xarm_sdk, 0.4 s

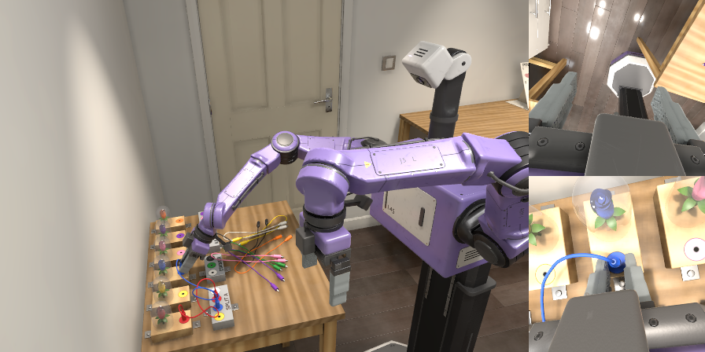R 727 -294 51, 57 -9 -82, -16 -99 0, 21. L 531 249 382, 0 0 -100, 0 -100 0, 94. Base. Camera 798 718 882, -30 -83 -47, -93 36 -6
right.set_servo_cartesian([727.0, -294.3, 50.8, 179.9, -35.0, -9.1])
right.set_gripper_position(192)
left.set_servo_cartesian([530.8, 248.8, 381.8, 180.0, -0.1, -0.1])
left.set_gripper_position(850)
base.move(0.0, 0.0, 0.0)

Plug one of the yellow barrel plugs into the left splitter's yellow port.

right.set_servo_cartesian([699.7, -299.5, 93.1, 179.8, -31.0, 1.6])
left.set_servo_cartesian([530.8, 249.0, 381.6, 180.0, -0.1, -0.1])
